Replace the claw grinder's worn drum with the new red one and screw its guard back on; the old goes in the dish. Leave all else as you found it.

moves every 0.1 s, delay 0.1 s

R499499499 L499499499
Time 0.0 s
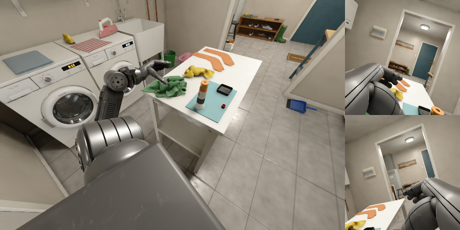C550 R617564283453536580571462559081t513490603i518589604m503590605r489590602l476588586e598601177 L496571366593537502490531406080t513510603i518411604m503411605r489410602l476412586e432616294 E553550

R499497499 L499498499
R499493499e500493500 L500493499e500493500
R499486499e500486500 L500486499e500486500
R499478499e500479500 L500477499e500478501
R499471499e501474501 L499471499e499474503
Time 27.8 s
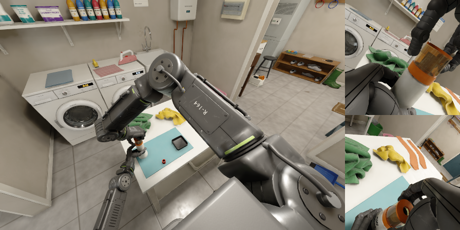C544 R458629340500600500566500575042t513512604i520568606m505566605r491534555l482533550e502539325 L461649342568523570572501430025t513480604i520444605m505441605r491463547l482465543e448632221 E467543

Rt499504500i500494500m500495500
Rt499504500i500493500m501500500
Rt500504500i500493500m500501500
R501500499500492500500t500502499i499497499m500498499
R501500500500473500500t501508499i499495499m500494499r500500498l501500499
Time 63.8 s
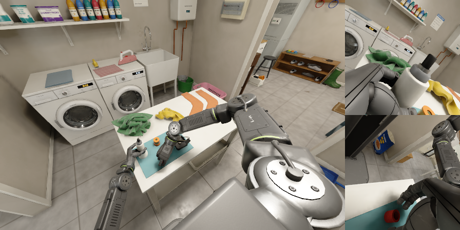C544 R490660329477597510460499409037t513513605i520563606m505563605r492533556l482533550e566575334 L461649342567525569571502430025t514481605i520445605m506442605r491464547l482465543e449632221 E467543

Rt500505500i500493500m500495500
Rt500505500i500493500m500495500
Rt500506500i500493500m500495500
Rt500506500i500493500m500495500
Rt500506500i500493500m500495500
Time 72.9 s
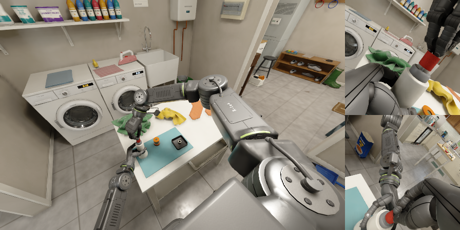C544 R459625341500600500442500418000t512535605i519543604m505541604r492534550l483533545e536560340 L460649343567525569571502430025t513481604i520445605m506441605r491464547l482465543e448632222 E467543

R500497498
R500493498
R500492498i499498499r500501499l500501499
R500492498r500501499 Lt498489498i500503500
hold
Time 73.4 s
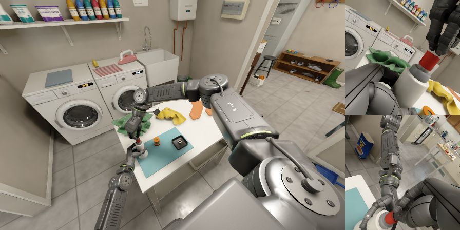C544 R459624340500600500442500418000t513538604i520545605m505543604r492535548l482534544e537559339 L461649342567525569571502430025t514481604i520445605m506442605r491464547l482465543e449632221 E467543

Ri499496499r500501499l500501499
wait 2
Rt501508497i500498499m500498499l500500501
Rt500497499i500505500m500506500r500499501l500500502
Rt500485501i501512501m500514501r500498506l501498505
Rt499480501i501513501m500514501r500498507l501498506
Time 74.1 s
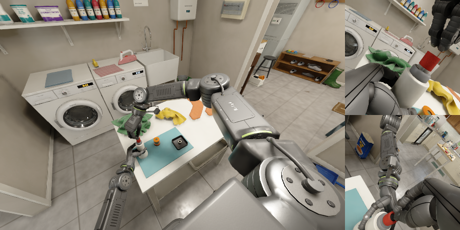C544 R459623340500600500442500418000t513538604i520546605m505545605r492536547l481535543e538558339 L461649342567525569571502430025t513481605i520445605m506442605r491464547l482465543e449632221 E467543

Ri500510501m500511501r500499506
Rt500491500i500505500l500499503
Rr500500502
hold
hold
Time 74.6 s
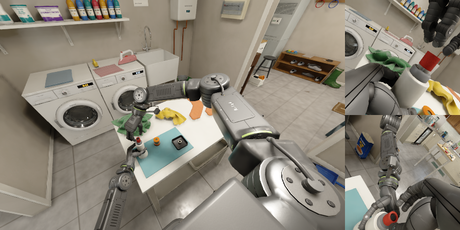C544 R459623340500600500442500418028t513519605i520560606m505560606r492534555l482532550e538558339 L461649342567525569571502430025t513481605i520445605m506442605r491464547l482465543e449632221 E467543

hold
R500502499
R500508499
R501512498e495504500
R501515498
R501512498
hold
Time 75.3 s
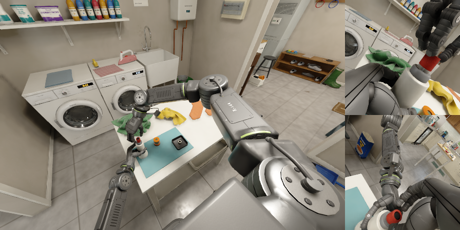C544 R459626340500600500442500418029t513518605i520560606m505560606r492534556l482532550e537560339 L461649342567525569571502430025t513481605i520445605m506442605r491464547l482465543e449632221 E467543

R500503499
hold
hold
hold
Rt500504500i500496500m500496500
Rt500506500i500494500m500494500
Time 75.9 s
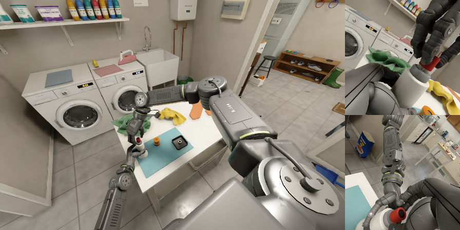C544 R459628340500600500442500418029t513519605i520560606m505560606r492534556l482532550e537561339 L461649342567525569571502430025t513481605i520445605m506442605r491464547l482465543e449632221 E467543

Rt500506500i500494500m500494500
Rt500505500i500494500m500494500
Rt500505500i500494500m500494500
Rt500505500i500493500m500499499
Rt500503499i499497499m500497498
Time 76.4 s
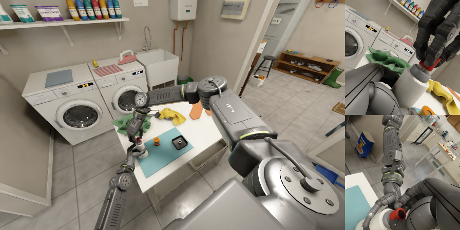C544 R459628340500600500442500418015t513525605i521552606m505553607r492534556l482532550e537561339 L461649342567525569571502430025t513481605i520445605m506442605r491464547l482465543e449632221 E467543

Rt500507497i499497498m500495497r500500498l500501498
Rt500505498i499498498m500496498l501500498
Rm500496499r500500497l501500498
R499499498t500504499l500500498
R499498498r500500498
R499497498
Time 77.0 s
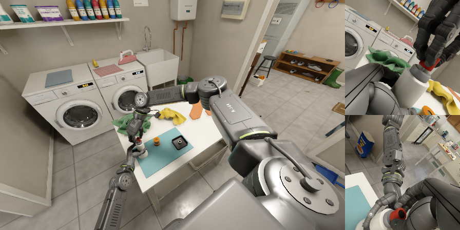C544 R459629340500600500442500418014t513526604i520552605m506553606r492534553l483533548e537561339 L461649342567525569571502430025t513481605i520445605m506442605r491464547l482465543e449632221 E467543

hold
Rr499501499l500501499
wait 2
Rt500502500i500499500m500498500
R500497499t500501500i500501500m500499500r501499500l500499501
Rt500499500m500501500
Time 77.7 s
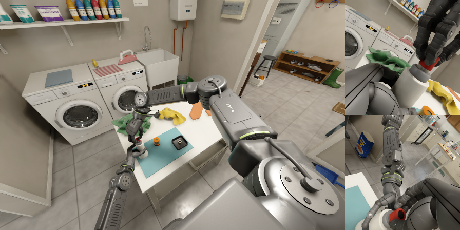C544 R459628340500600500442500418015t513525605i520551605m506553606r491534551l482534546e537561339 L461649342567525569571502430025t513481605i520445605m506442605r491464547l482465543e449632221 E467543

R501495499t500499500i500502500m500502500
R501488499t500498500i500502500m500503500
R503480500502501502500t500497500i500503500m500503500
R513481508510503508500t500492500i500509500m500509499r500500501l500500501
R526489516517505515500t500487500i500513500m500513499r500500502e551489500
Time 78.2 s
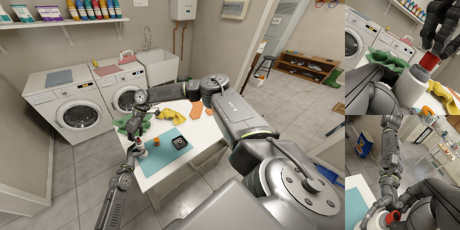C544 R459625340499600500442500418020t513523605i520554605m506556606r492533551l482533547e538559339 L461649342567525569571502430025t513481605i520445605m506442605r491464547l482465543e449632221 E467543

R537502524521507518500t500483500i500517500m500516499l501500501e564495496
R543513529519508517500t500483500i499517500m500516500r499500503l501500502e562502492
R542524530514508512500
R537533528508508506500 Lt499488497i499505499
R526543520l500500501
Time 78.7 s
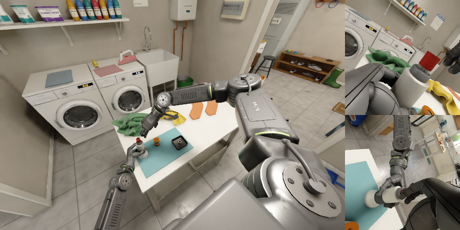C544 R474628353479594527433506426064t513501605i520578606m506578606r491533555l482533549e561558338 L461649342567525569571502430025t513481605i520445605m506442605r491464547l482465543e448632221 E467543

R514549511501503500500
R506545504
R502536500
R500521498e494509500
R500510498r500500501
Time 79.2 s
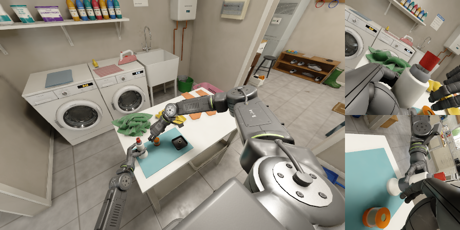C544 R479645357479593529430507429066t513499605i520578606m506578606r491533555l482533550e563568336 L461649342567525569571502430025t514481604i520445605m506442605r491464547l482465543e449632221 E467543

hold
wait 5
R499498498
hold
hold
hold
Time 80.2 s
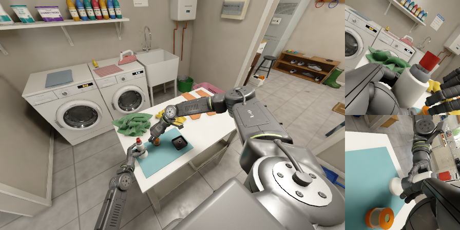C544 R479647357479593529430507429066t513499605i520578606m506578606r491533556l482533550e562568337 L461649342567525569571502430025t513481604i520445605m506442605r491464547l482465543e449632221 E467543

R496507502490500492500t500501500i500498500m499498500
R493514506480500486500t500503500i500496500m499496500
R490521507476500483500m500496500
R491523505478500485500t500503500i500496500m500495500
R494524501486501490500t500503500i500496500m500495500
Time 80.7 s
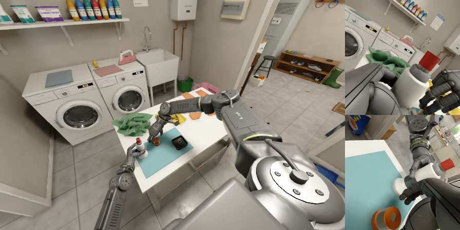C544 R478651359491599513431503428061t513502605i520575606m505575606r491533556l482533550e551572338 L461649342567525569571502430025t514481604i520445605m506442605r491464547l482465543e448632221 E467543

R497522499493501495500t500503500i500496500m500495500
R499515498t500503500i500496500m500495500
R500508498t500503500i500496500m500495500
Rt500503500i500495500m500494500
R500500499t500503500i500495500m500494500
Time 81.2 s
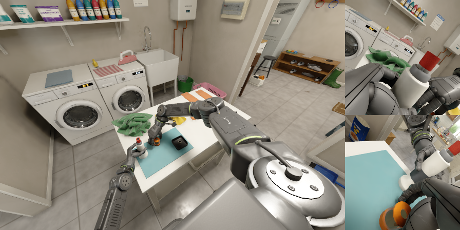C544 R477660358500600500430500428049t513506605i519569605m505567606r491533556l482533550e540580336 L461649342567525569571502430025t514481604i520445605m506442605r491464547l482465543e449632221 E467543

Rt500503500i500495500m500494500
Rt500503500i500495500m500494500
Rt500503500i500495500m500494500
Rt500504500i500494500m500494500
Rt500505500i500494500m500494500
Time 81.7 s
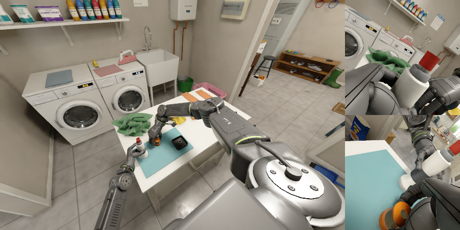C544 R477660359500600500430500428036t513510605i519561606m505558606r491533556l482533550e540580336 L461649342567525569571502430025t514481604i520445605m506442605r491464547l482465543e449632221 E467543

Rt500500499i500494500m500499500
Ri500494500m500499499
Rt500505499i500498499m500496498
Rt500512499i500498499m500494498r500501498l500500499
Rt501513499r500500497l501500498
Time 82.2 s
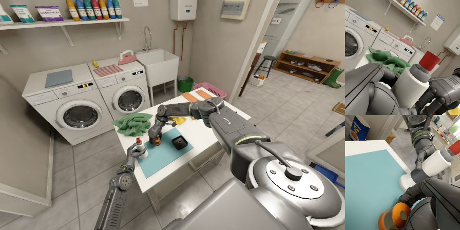C544 R477660359500600500430500428032t513510604i520555606m505555605r491533556l482533550e540580336 L461649342567525569571502430025t514481604i520445605m506442605r491464547l482465543e449632221 E467543

R500493498i500497499e499494502
R500481498t501510499i499496499m500494498r500500498l501500498e505486504
R499466497502498502500r500500498l501500498e514477506
R498454495505496504500t500510499r500500498e521471507
R496445492509494507500t500511499i499495499m499493498r500500498l500500498e527466506
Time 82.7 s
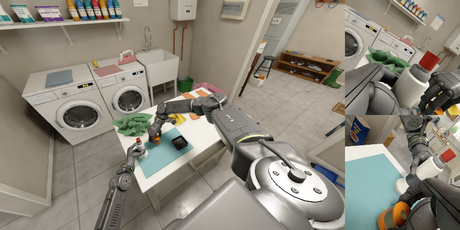C544 R477653358499600502431500427031t513512604i520556605m506555606r492533552l483533547e543576337 L461649342567525569571502430025t514481604i520445605m506442605r491464547l482465543e449632221 E467543

R495439490512492508500t500513498m499492497r500500498l500500498e529465504
R493436488513491509500t501514498i500494498r500500498e526464502
R491435486513490508500r500501498l500500498e522465500
R486438482510490506500r500501498l500501498e509468500
R478444476504489501500i499495499
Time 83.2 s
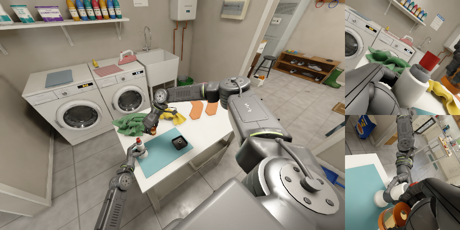C544 R473627355486597518440506420030t513512604i520556605m505554606r492534549l482533544e554560339 L461649342567525569571502430025t514481604i520445605m506442605r491464547l482465543e449632221 E467543

R469458468496489494500
R461476462487489487500
R462493464483491486500t500514498r500501499l500501499
R471507472486494488500e448510499
R483511483491497493500e466508498
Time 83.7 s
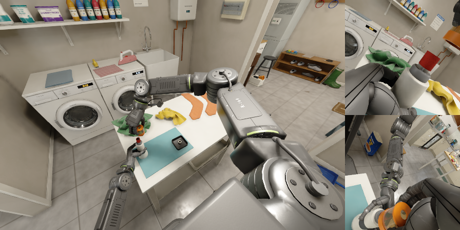C544 R462614343494599508452504412030t513512604i520556605m505554606r492534548l482534543e542554340 L461649342567525569571502430025t514481604i520445605m506442605r491464547l482465543e449632221 E467543

R493509491
Rt500513498r499501500
hold
hold
hold
R500504501499500502500
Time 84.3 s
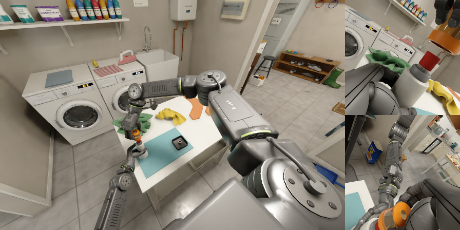C544 R458618339500600500455500411030t513512604i520556605m505554606r491536547l482535542e534556339 L461649342567525569571502430025t514481604i520445605m506442605r491464547l482465543e449632221 E467543

R501510502498500503500
R501517502
R501521500
R500520499
R500516499
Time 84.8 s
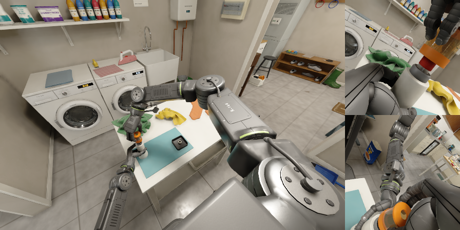C544 R458624339497600498455497411030t513512604i520556605m505554606r491536547l482535542e534560339 L461649342567525569571502430025t514481604i520445605m506442605r491464547l482465543e449632221 E467543

R500513499
R500510499500503500500
R499507500501521500500e513498502
R500503501501541500500e531488503
R500501502501556500500
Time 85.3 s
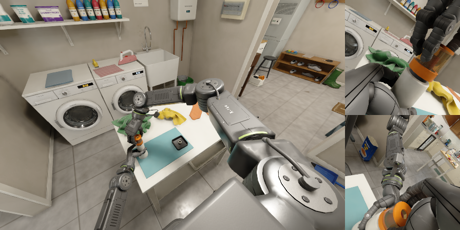C544 R458629340497600499444498417030t513512604i520556605m505554606r491536547l482535542e535563339 L461649342567525569571502430025t514481604i520445605m506442605r491464547l482465543e449632221 E467543

R501501502500560501500e531471501 Le497499501
R501500501499548502500
R501500500499533502500
R501500500499521501500
R501501500500517500500
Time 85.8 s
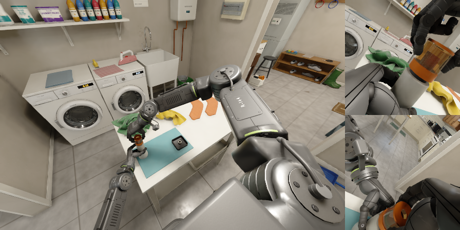C544 R458629341497600501404497471030t513513604i520556605m505555605r491536547l482535542e545552340 L461650343567525569571502430025t514481604i520445605m506442605r491464547l482465543e448632222 E467543

R501501500500515500500e488476497
R501501500500515500500
R500501500500514500500
R501501501501515500500e476468491
R502501499500515499500e484480494
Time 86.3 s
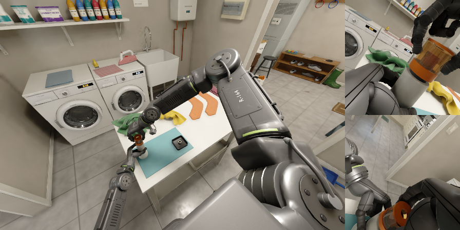C544 R458629341497600501400497492030t513512604i520556605m505555605r491536547l482535542e541541338 L461649343567525569571502430025t514481604i520445605m506442605r491464547l482465543e448632222 E467543

R502502497499518499500e510511503
R502501499499522500500
R502501502501527501500i499493498m501491496
R502500504502529501500
R502501503501535501500
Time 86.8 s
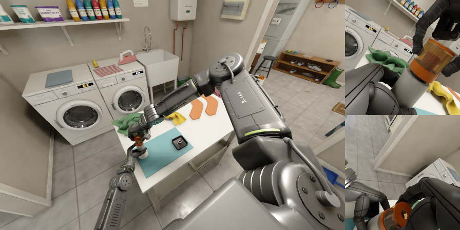C544 R458629341498600501402498521030t511513604i520556605m506555605r491536547l482535542e544544339 L461649342567525569571502430025t513481604i520445605m506442605r491464547l482465543e448632222 E467543

R502501502501546500500
R503501502501557500500e485526502
R503500501501563501500e470519501
R503501500501565501500e452503497
R503501498501565500500e440484493
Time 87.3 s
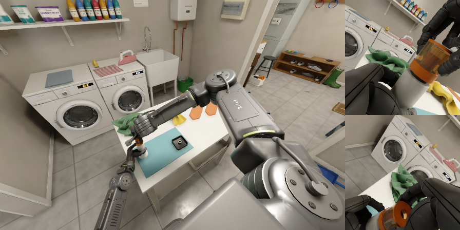C544 R459629342500600502441498581030t513512604i520556605m506555605r491536547l482535542e543555340 L461649343567525569571502430025t513481604i520445605m506442605r491464547l482465543e449632222 E467543

R504501498501565499500e427465484
R504500498502565499500e423457475
R504500498502566498500e424460467
R503500497502566498500e431470463
R502500497501557499500t501513499i498494499m499493498e446481467
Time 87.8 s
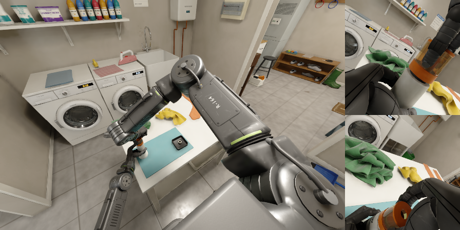C544 R460629341502600501530499595030t513512604i520555605m506554605r491536547l482535542e516544333 L461649343567525569571502430025t513481604i520445605m506442605r491464547l482465543e449632222 E467543

R501499497501537500500
hold
hold
hold
hold
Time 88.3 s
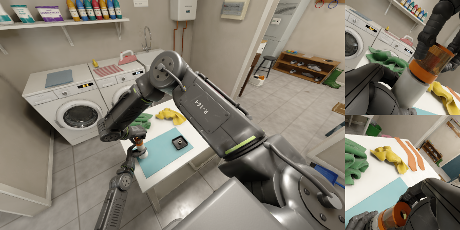C544 R460629341502600501566498575031t513512605i519556605m506554605r491536547l482535542e502538325 L461649342567525569571502430025t513481604i520445605m506442605r491464547l482465543e449632222 E467543

Rt501511499i500496499m499494498
R501501499500500499500t500504500i500498500m500498500
Rt500499500i500501500m500501500
Rt500499500
R501500499t500498500i499502500m500502500
Rt500498500i500502500m500503500
Rt499496500i500506500m500507500r500500501l500500501
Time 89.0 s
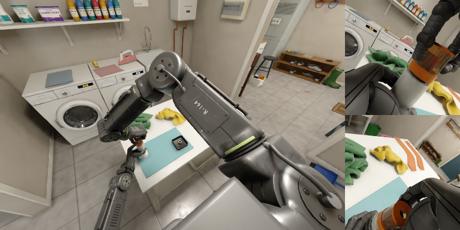C544 R461629341503600501566497575034t514509605i519557606m506555605r491536547l482535542e502539325 L461649342567525569571502430025t513481604i520445605m506442605r491464547l482465543e449632221 E467543

Rt499493500i500513500m500514500l500499503
Rt499496500r500498505l501498503
Rt499500500r500499503l501499504
R500500499500498500500t500504500i501502500
R501500499500481500500r500500502l500500502
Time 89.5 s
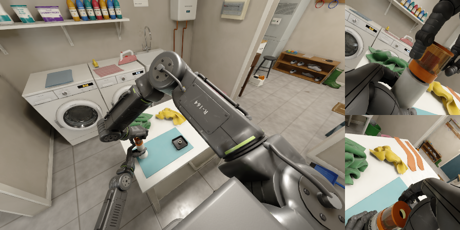C544 R461629341503600501566497575053t513504605i519570606m506570605r491534551l482533546e502539325 L461649342567525569571502430025t514481604i520445605m506442605r491464547l482465543e449632221 E467543

R501500499500461500500
R502500499500445500500l500500501e530489514
R501499498500438500500r500500502l500500501e541495520
R501499498500436500500l501500501e553505526
R501499498500436501500l501500501e565518529
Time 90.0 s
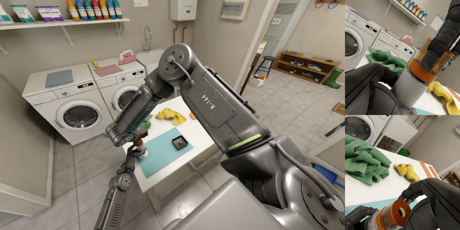C544 R461629341502600502518497598051t513507605i520571606m506570605r491534553l482533548e510535328 L461649342567525569571502430025t513481604i520445605m506442605r491464547l482465543e449632222 E467543

R501500498500436501500r500500501l501500501e576531529
R501500498500436501500l500500501e579539523
R502499500500435501500e574538514
R502499501501436501500r500499501e563528507
R502498501501444502500e543518502
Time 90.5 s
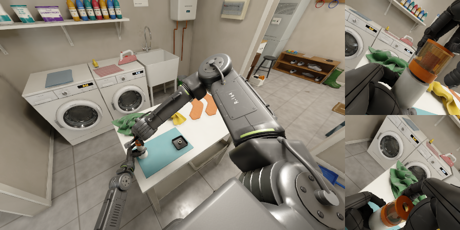C544 R461629340501600502431499573050t513507605i520571606m506570605r491534555l482533550e539545339 L461649342567525569571502430025t513481604i520445605m506442605r491464547l482465543e449632221 E467543

R500498500500453502500
R500500499499460502500 Lt499489498
R499499500500464501500e483471496
R498498502501469501500e492488498
R498497502501473502500
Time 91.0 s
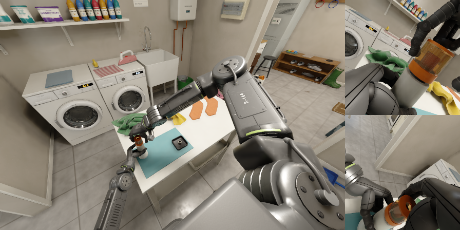C544 R461630340499600501400499510051t513507605i520571606m506571605r491533556l482533550e546544339 L461650342567525569571502430025t513481604i520445605m506442605r491464547l482465543e448632221 E467543

R499498500500474501500e516539504
R501498498499474501500
R501499499500469500500
R501499499500457500500
R500499499500446501500
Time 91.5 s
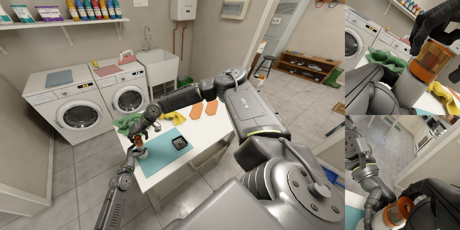C544 R461629341497600501404498471051t513507605i520571606m506571605r491533556l482533550e550555339 L461649342567525569571502430025t514481604i520445605m506442605r491464547l482465543e448632221 E467543

R499499498499438501500e460527499
R499499497499443501500
R499499497499462501500
hold
hold
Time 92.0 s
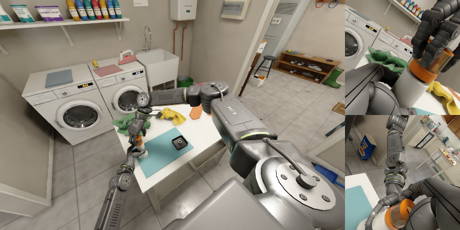C544 R461629341497600498450497413051t513507605i520571606m506571605r491533556l482533550e538565339 L461649342567525569571502430025t514481604i520445605m506442605r491464547l482465543e449632221 E467543

R501499499501498500500
hold
hold
R498498498501500499500t500501500m500498500e495496500
R496498498501500498500t500504500i500496500m500495500e493495499
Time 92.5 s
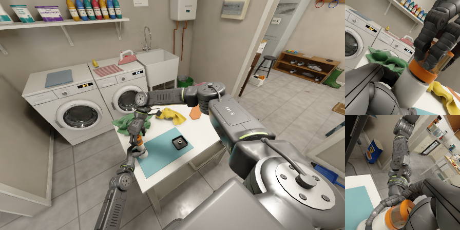C544 R461629341497600498455497411051t513507605i520571606m506571605r491533556l482533550e536566339 L461649342567525569571502430025t514481604i520445605m506442605r491464547l482465543e449632221 E467543

R495497498502500498500m500495500
R495498498502500498500t500504500i500496500m500495500
Rt500504500i500495500m500495500
Rt500504500i500494500m500495500
Rt500504500i500494500m500494500
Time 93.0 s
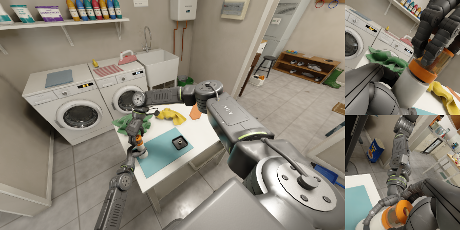C544 R459629340499600500455500411040t513512605i520566606m506564606r491533556l482533550e534564339 L461649342567525569571502430025t514481604i520445605m506442605r491464547l482465543e449632221 E467543

R500499498500504500500t500504500i500493500m500499500
R500499499500521499500t500505500i500498500
R500500499500541499500t500501499i499497499m500498499e530489503
R501500500500556500500t501506499i499495499m499494499r500500499
R501500499500561501500t501511498i498491498m499491498r500500497l501500498
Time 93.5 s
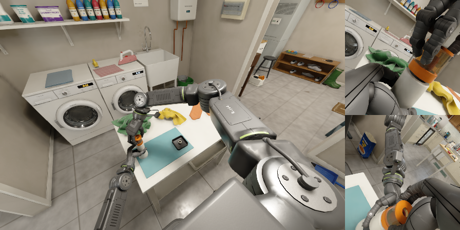C544 R459629340500600500444500417033t512516605i521561606m506563606r491533556l482533550e538563339 L461649342567525569571502430025t514481604i520445605m506442605r491464547l482465543e449632221 E467543

R501499499500554502500t502515497i499490498m499491497e520469500
R500499498500544502500t501515497
R499499498500537501500r500500498l501500498
R500499498500534501500r500500498e482454494
R501499498499532500500i498491498r500500498l500500498e489472496
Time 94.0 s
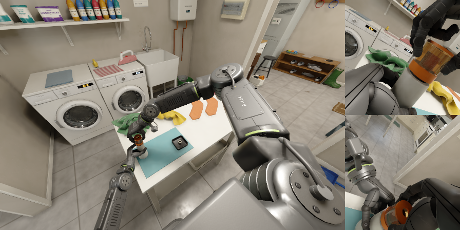C544 R459629340501600501401501484030t513517604i521560606m505560605r491533553l482533548e546549339 L461649343567525569571502430025t514481604i520445605m506442605r491464547l482465543e448632222 E467543

R501499497499531500500r500500498l500500498e503500500
R500499498499531501500t501512497i498492498m500494498r500500498
R500499500500533501500t502514497i498491498m500492498r500500498l500501498
R500499501501543501500r500501498
R500499500501553500500e492526503
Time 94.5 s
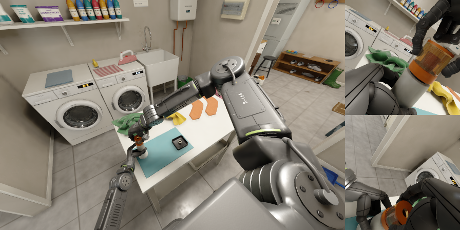C544 R459629340501600499403501524030t512517604i520560606m505560605r492533550l482533545e546547339 L461649342567525569571502430025t513481604i520445605m506442605r491464547l482465543e449632221 E467543

R500499500501561500500r500501499l500501499e475520501 Le498499501
R499499500501564501500e460509499
R499499499501565500500e447494495
R500499498501566500500e434477488
R501499498501566499500t500515497r500501499e429469481
